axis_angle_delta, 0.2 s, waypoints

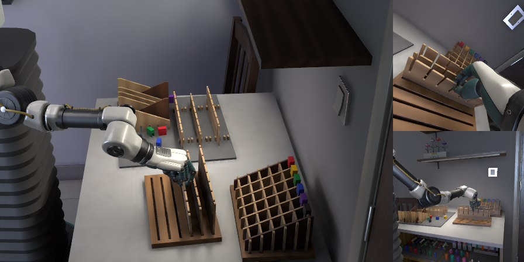R 633 -384 100, 28 9 -95, 95 10 29, 0, tips 16 41 124, 24 54 125, 7 55 126, -10 43 56, -22 42 51. Base. Camera 725 -1686 1067, -3 85 -53, 100 3 -1

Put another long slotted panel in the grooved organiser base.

position: -0.2 0.2 -1.1; rotation: -0.18 -0.98 -0.10 4.4; thumb: 0.1 2.3 -1.1; index: -0.3 -1.2 -0.5; middle: -0.2 -1.3 -0.7; ring: 0.0 0.0 0.0; little: 0.1 -0.1 0.1
base: 0.0 0.0 0.0
